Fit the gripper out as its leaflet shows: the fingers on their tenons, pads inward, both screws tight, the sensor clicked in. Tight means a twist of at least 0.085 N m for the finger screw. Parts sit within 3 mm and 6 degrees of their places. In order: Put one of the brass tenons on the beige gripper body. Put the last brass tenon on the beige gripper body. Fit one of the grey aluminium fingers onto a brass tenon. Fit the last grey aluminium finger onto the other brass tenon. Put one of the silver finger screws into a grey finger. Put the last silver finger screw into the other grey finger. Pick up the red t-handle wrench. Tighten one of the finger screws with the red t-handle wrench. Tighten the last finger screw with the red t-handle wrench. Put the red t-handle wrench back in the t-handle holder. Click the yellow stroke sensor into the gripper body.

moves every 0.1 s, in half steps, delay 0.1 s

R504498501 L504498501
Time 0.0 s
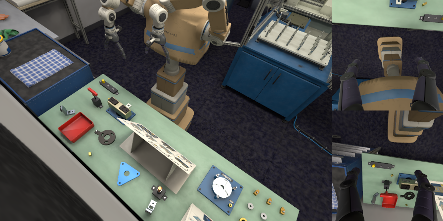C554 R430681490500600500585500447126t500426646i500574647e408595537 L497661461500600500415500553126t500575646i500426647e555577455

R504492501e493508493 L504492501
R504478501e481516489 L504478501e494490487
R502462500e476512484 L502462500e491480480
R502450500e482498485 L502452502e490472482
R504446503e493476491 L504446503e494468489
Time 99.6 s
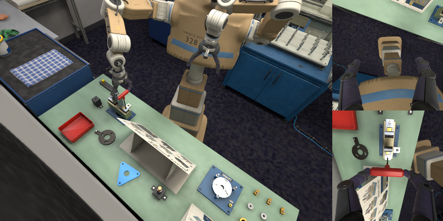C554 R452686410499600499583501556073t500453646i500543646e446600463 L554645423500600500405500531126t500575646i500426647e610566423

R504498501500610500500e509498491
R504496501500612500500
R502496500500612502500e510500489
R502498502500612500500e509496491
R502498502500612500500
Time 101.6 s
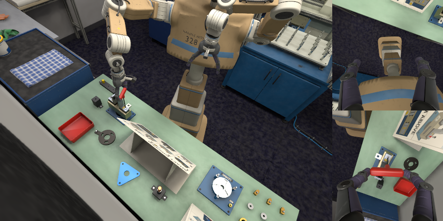C554 R452684410499600502507502400073t500453646i500543646e449598461 L554645423500600500405500531126t500575646i500426647e610566423

R506496503500384500500
R506496503500384500500
R503496505500386500500
R503496505500382500500e502498498
R503496505500382500500
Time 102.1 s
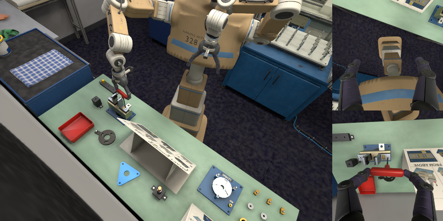C554 R452684410498600500587502451073t500453646i500543646e450595462 L554645423500600500405500531126t500575646i500426647e610566423

R503498505500384500500e500504498
R504496503500386500500
R504496503500386500500e501504496
R504496503500386502500e496510497
R503496505500384502500
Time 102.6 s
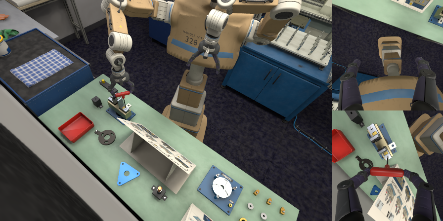C554 R452684410499600499584501555073t500453646i500543646e448595463 L554645423500600500405500531126t500575646i500426647e610566423

R501496504502386500500e500504498
R501496504500384500500
R501498504500386500500e501504496
R502496502500386500500e501508494
R502496502500386500500
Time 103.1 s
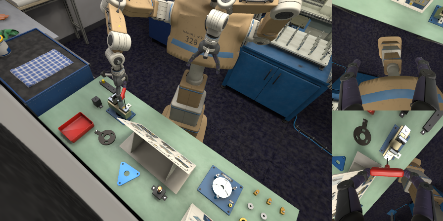C554 R452684411500600499491501600073t500453646i500543646e448595463 L554645423500600500405500531126t500575646i500426647e610566423

R502496502500382500500e505504493
R502496500500384500500
R502498502500386500500e507504491
R502496500500382500500
R504496501500392500500
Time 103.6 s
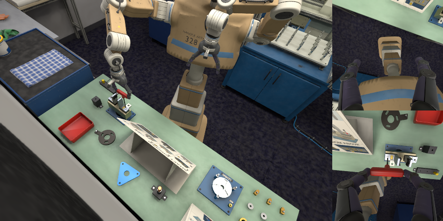C554 R452684411501600501404501528073t500453646i500543646e449595462 L554645423500600500405500531126t500575646i500426647e610566423

R504496501500430500500
hold
hold
hold
R503498505498500502500
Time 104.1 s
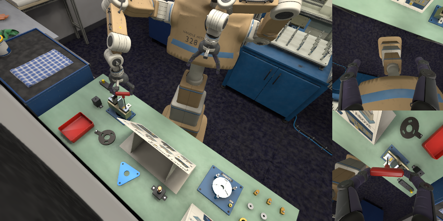C554 R452684410501600501400501498073t500453646i500543646e450594462 L554645423500600500405500531126t500575646i500426647e610566423

R505500505
R504502503
R504506503
R504504503500502500500
R504504503500514500500
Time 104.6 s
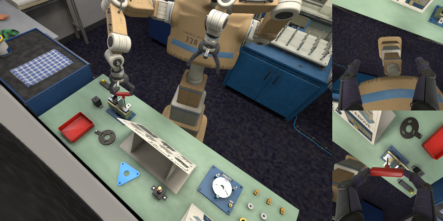C554 R452685411501600500400501498073t500453646i500543646e450594462 L554645423500600500405500531126t500575646i500426647e610566423

R502504502500556500500
R501504504500596498500
R503504505500616498500
R505504505500622500500
R505504505500622500500
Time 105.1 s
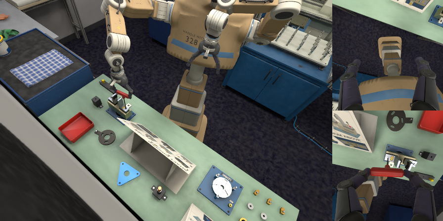C554 R452685411501600499430501572073t500453646i500543646e447598463 L554645423500600500405500531126t500575646i500426647e610566423

R505504505500622498500e494516499
R504504503500620498500
R504504503500620500500e501506496
R504504503500620500500
R506504501500620500500e505500495
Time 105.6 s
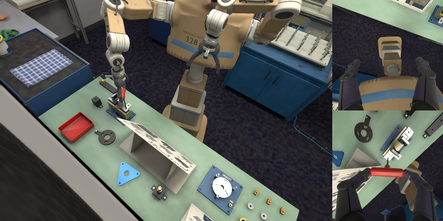C554 R452685411500600498534502594073t500453646i500543646e446600463 L554645423500600500405500531126t500575646i500426647e610566423

R504504501500620500500e507498493
R504504503500622500500e507502491
R504504503500620500500e505506493
R502504502500620500500e505506493
R502504502500618500500e507502491
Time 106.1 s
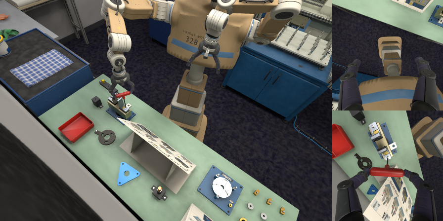C554 R453685410498600499599502510073t500453646i500543646e447600462 L554645423500600500405500531126t500575646i500426647e610566423

R502504502500620500500
R502504500500622500500e507502493
R502504502500618498500
R502504502500618500500e505506493
R500504502500620500500e505502495
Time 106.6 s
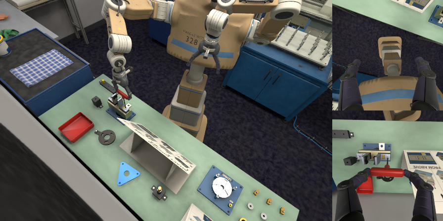C554 R452685410499600500563501422073t500453646i500543646e448600461 L554645423500600500405500531126t500575646i500426647e610566423

R501504504500622500500e505502495
R501504504500620500500e503504496
R499504504500620500500
R499502504500612500500e496514499
R501498504
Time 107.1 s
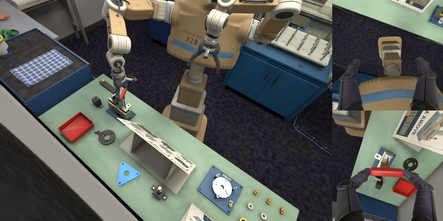C554 R452685410499600501457501410073t500453646i500543646e448601461 L554645423500600500405500531126t500575646i500426647e610566423

R503494505500506500500
R504492503500486500500
R504490503500476500500
R506492503500440500500
R506494503500404500500e510482497
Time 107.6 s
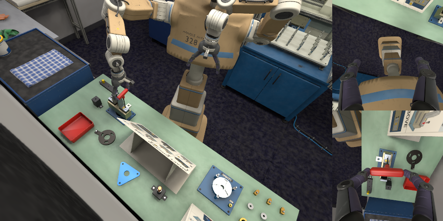C554 R452684410500600501467501406073t500453646i500543646e448599461 L554645423500600500405500531126t500575646i500426647e610566423

R504496501500388500500
R506496503500384500500
R506496503500384500500
R504496503500384500500
R504496503500382502500e502498498
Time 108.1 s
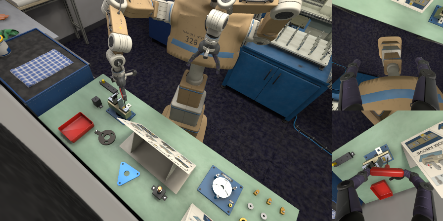C554 R452684410499600501558501419073t500453646i500543646e450595462 L554645423500600500405500531126t500575646i500426647e610566423

R504496503500386502500e498506500
R503498505500386500500
R503498505500384500500e500502498
R503496505500382502500e496508499
R504496503500384502500
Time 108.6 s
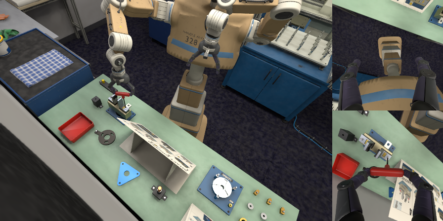C554 R452684410499600499599501515073t500453646i500543646e448595463 L554645423500600500405500531126t500575646i500426647e610566423

R503496505502386502500e500504498
R503496505500384500500
R501498504500384500500e498506498
R502496502500382502500
R502496502500384502500e503502494
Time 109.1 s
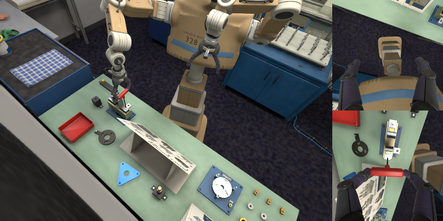C554 R452684411500600498522502597073t500453646i500543646e448595464 L554645423500600500405500531126t500575646i500426647e610566423

R504496503500386500500e503504494
R502496502500384500500e505504493
R502496502500384502500e505506491
R502496502500386502500
R502498502500384500500e507502491
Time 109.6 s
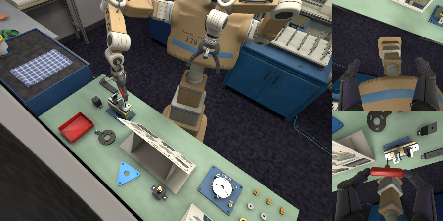C554 R452684411501600499425501566073t500453646i500543646e448595463 L554645423500600500405500531126t500575646i500426647e610566423

R502496500500382500500e505506491
R502496500500390500500
R502496502500434502500
R504496503500476500500
R504496503500496500500
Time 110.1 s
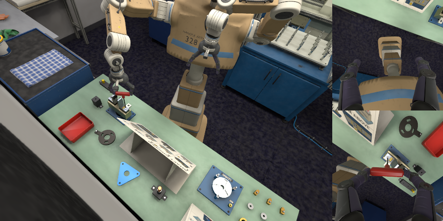C554 R452684411501600500400501498073t500453646i500543646e449594463 L554645423500600500405500531126t500575646i500426647e610566423

hold
hold
R504498501
R504500501
R504504501
R504506503
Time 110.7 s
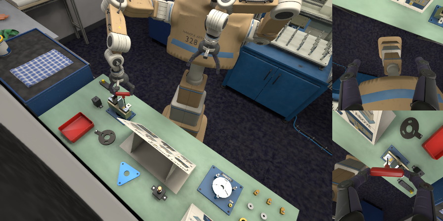C554 R452685410501600500400501497073t500453646i500543646e449595462 L554645423500600500405500531126t500575646i500426647e610566423

R504504503500504500500
R504502503500514500500
R504498503500554500500
R503498505500596500500
R504498503500616500500
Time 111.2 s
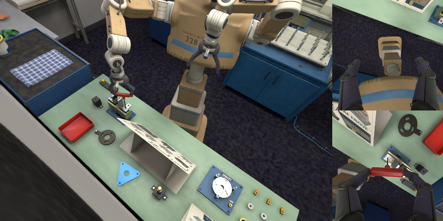C554 R452686410501600500403501525073t500453646i500543646e448598462 L554645423500600500405500531126t500575646i500426647e610566423

R505498505500620500500
R506498503500618500500
R504498503500616500500e500506498
R506498503500620500500e505498497
R506498503500620500500e505496497
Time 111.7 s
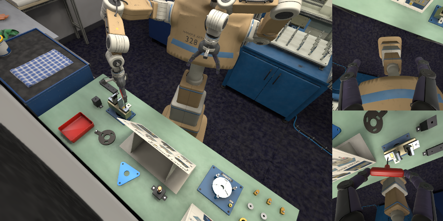C554 R452686411501600499492501600073t500453646i500543646e446600463 L554645423500600500405500531126t500575646i500426647e610566423

R504498501500618500500
R504498501500618500500e505504493
R504498503500620500500e507498493
R506498503500618500500
R504498501500620500500e510500489
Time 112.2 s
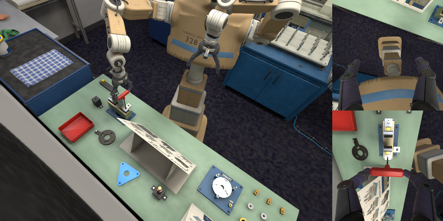C554 R453686410499600499586502551073t500453646i500543646e446601462 L554645423500600500405500531126t500575646i500426647e610566423

R504498501500618500500
R504498501500620500500e510500489
R502498502500618500500e510500489
R502498500500620500500e507502493
R502498500498618500500e507500493
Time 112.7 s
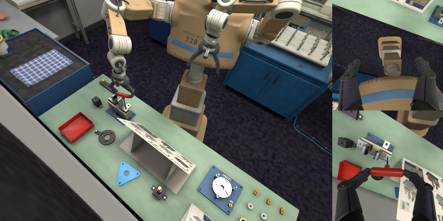C554 R452686410498600500589502455073t500453646i500543646e448600461 L554645423500600500405500531126t500575646i500426647e610566423

R502498502498618500500
R504498503500618498500e505502495
R502498502500620498500
R502498502500616500500e503502496
R502498502498620500500
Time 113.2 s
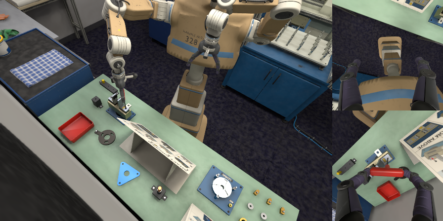C554 R452686410500600502488502401073t500453646i500543646e448601460 L554645423500600500405500531126t500575646i500426647e610566423

R502498502498610502500e500506498
R501492504500560500500
R504488503500506500500e508486497
R504486501500484500500
R504488503500474500500
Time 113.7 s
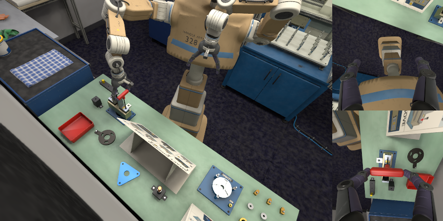C554 R452685410500600501446501416073t500453646i500543646e448599461 L554645423500600500405500531126t500575646i500426647e610566423

R504492503500440500500
R504494503500404500500
R504496503500388502500
R506496501500384500500
R506496503500384500500
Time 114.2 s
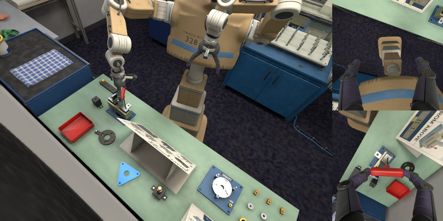C554 R452685410499600501518501402073t500453646i500543646e450596461 L554645423500600500405500531126t500575646i500426647e610566423

R504496503500384500500e502500498
R506496503500384500500
R503498505500386500500e498504500
R503496505500386500500
R503498505500386500500e498506500
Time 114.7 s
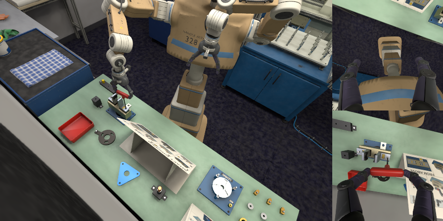C554 R453685410499600500596501471073t500453646i500543646e449595462 L554645423500600500405500531126t500575646i500426647e610566423

R504496503500386502500e498508498
R503496505500382502500
R503496505500384500500e498504500
R503498505500386500500
R502498502500382500500e501506496
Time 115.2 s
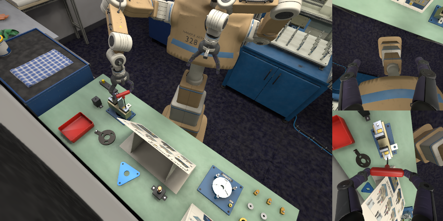C554 R453685411500600499571501571073t500453646i500543646e448595463 L554645423500600500405500531126t500575646i500426647e610566423

R502496502500382502500
R502496502500384502500e501504496
R502494502500386500500e501506496
R502496502500384500500
R502496502500384500500e503504496
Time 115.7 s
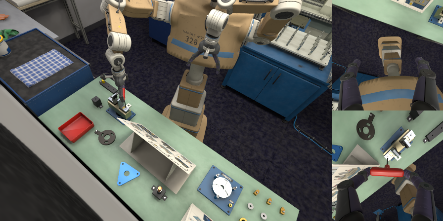C554 R452685411501600499460501591073t500453646i500543646e448595463 L554645423500600500405500531126t500575646i500426647e610566423

R502496502500384500500
R502498502500386500500e505504493
R502496500500384502500e505506491
R504498501500390502500
R504496501500432500500
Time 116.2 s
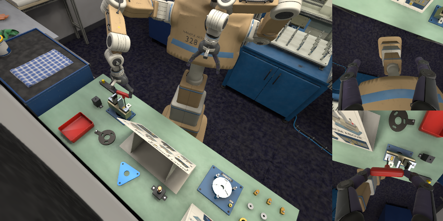C554 R452685410501600500402501517073t500453646i500543646e449595462 L554645423500600500405500531126t500575646i500426647e610566423

R504496503500476500500
hold
hold
hold
R502498502
hold
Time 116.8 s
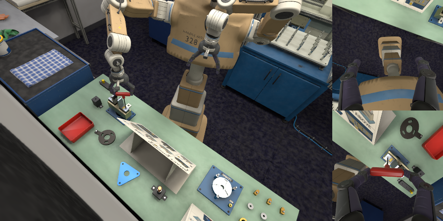C554 R452685410501600500400501497073t500453646i500543646e449595462 L554645423500600500405500531126t500575646i500426647e610566423

R502502502500500498500
R502504502
R502504502500504500500
R504502503500514502500
R504498503500554500500
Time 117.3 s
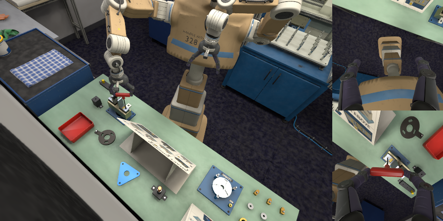C554 R452686410501600500400501502073t500453646i500543646e449596462 L554645423500600500405500531126t500575646i500426647e610566423

R503498505500596500500i500455487
R503498505500614500500
R505498505500620500500
R506498503500620500500
R506498503500620500500e503506494
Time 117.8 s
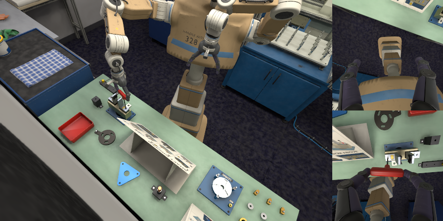C554 R452686411501600499449502586073t500453646i500543646e445601463 L554645423500600500405500531126t500575646i500426647e610566423

R506498503502620500500e507496495
R506498501500620500500e507498493
R504498501500616500500e505500495
R504498503500618500500
R504498501500620500500e505504493
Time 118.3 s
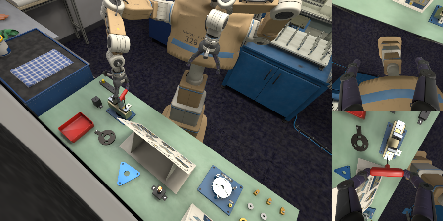C554 R452686411500600499556501583073t500453646i500543646e446601463 L554645423500600500405500531126t500575646i500426647e610566423

R504498501500618500500e509496491
R504498501500618500500e509496491
R504498501500618500500
R504498501500618500500e507504491
R502498502500620500500e509498491
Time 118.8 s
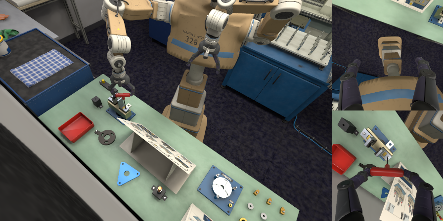C554 R452686410499600500597501475073t500453646i500543646e447600462 L554645423500600500405500531126t500575646i500426647e610566423

R502498502500616500500e510500489
R502498500500618500500e509498491
R502498500500620500500
R502498502500618500500e505504495
R502498502500618500500e505500497
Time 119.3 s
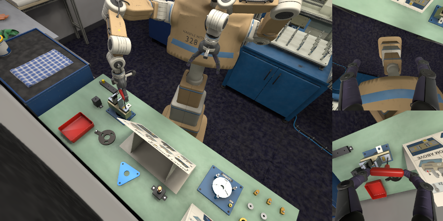C554 R452687410499600502520502402073t500453646i500543646e448600461 L554645423500600500405500531126t500575646i500426647e610566423

R502498502500618500500e503504496
R502498502500616500500
R501496504500608500500e498504502
R501492504498562500500
R504488503498506500500
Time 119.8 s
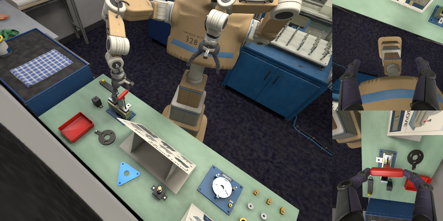C554 R452686410501600501443502418073t500453646i500543647e448601461 L554645423500600500405500531126t500575646i500426647e610566423

R504486501500484500500
R504488503500472502500
R506492503500440502500
R506494503500404500500
R504496501500388500500
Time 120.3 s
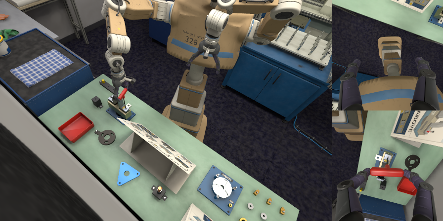C554 R452685410500600501485501401073t500453646i500543646e449598461 L554645423500600500405500531126t500575646i500426647e610566423

R504498503500384500500
R506496503500382500500
R506496503500382500500
R504496503500386500500e502500498
R504496503500384500500e498506500
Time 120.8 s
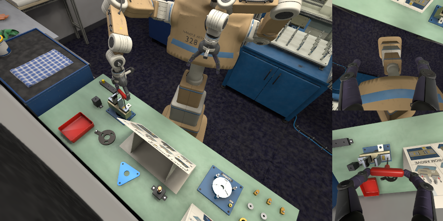C554 R452685410499600500587501451073t500453646i500543646e450595461 L554645423500600500405500531126t500575646i500426647e610566423

R503496505500384500500
R503496505500386500500e498504500
R503496505500384502500
R503498505500384502500e498504500
R504496503500384500500
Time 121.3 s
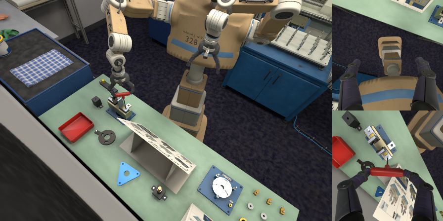C554 R452685410499600499590501545073t500453646i500543646e448595463 L554645423500600500405500531126t500575646i500426647e610566423

R502498502500384500500e500504500
R502496502500384500500e498508500
R503496505500384500500
R501496504500384500500e500504498
R502496502500386500500
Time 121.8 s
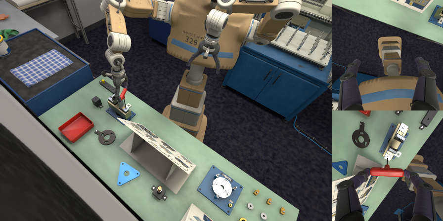C554 R452685411501600499491501600073t500453646i500543646e448596463 L554645423500600500405500531126t500575646i500426647e610566423

R502498502500384500500e503504494
R502496502498384500500e501506494
R502496502498384500500
R502496500500386500500e507504491
R502496500500384502500
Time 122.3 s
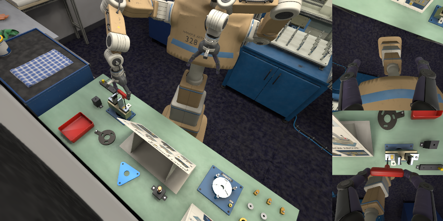C554 R452685410502600500407502538073t500453646i500543646e448596463 L554645423500600500405500531126t500575646i500426647e610566423

R504498503500394500500e509500491
R504496503500432500500
hold
hold
R504496503500500500500
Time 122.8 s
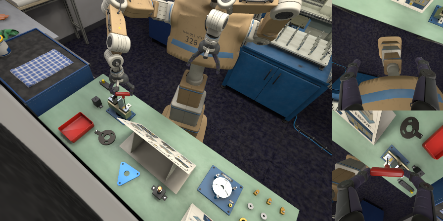C554 R452685410502600501400502497073t500453646i500543646e449595462 L554645423500600500405500531126t500575646i500426647e610566423

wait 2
R504498503
R504500503
R504504503498498502500
R504506503498500502500
R504504503500504500500
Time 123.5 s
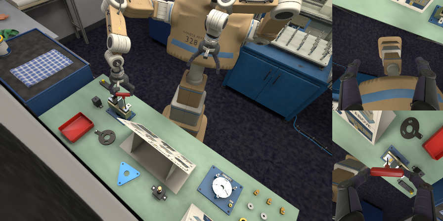C554 R452686410501600500400501498073t500453646i500543646e449596462 L554645423500600500405500531126t500575646i500426647e610566423

R502500502500514500500
R504498503500554500500
R504498503500596500500
R504498503500616500500
R504498503500618500500
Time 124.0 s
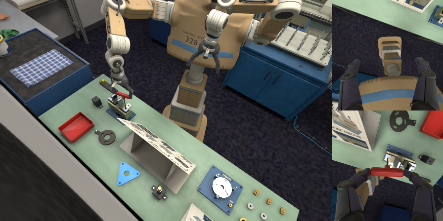C554 R452687410501600499424501565073t500453646i500543646e447599462 L554645423500600500405500531126t500575646i500426647e610566423

R506498503500618500500
R506498503500618500500e498506500
R506498503500618500500e502498498
R506498503500620500500e505496497
R504498501500618500500e505498497
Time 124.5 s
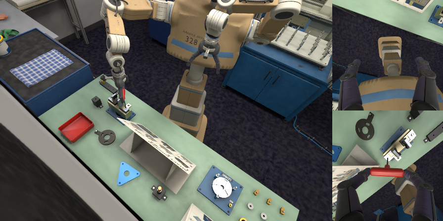C554 R452687411500600499512501599073t500453646i500543646e446601463 L554645423500600500405500531126t500575646i500426647e610566423

R504498501500620500500
R504498501500620500500e505502495
R504498501498622500500
R504498501500620500500e507498495
R502498502500618500500
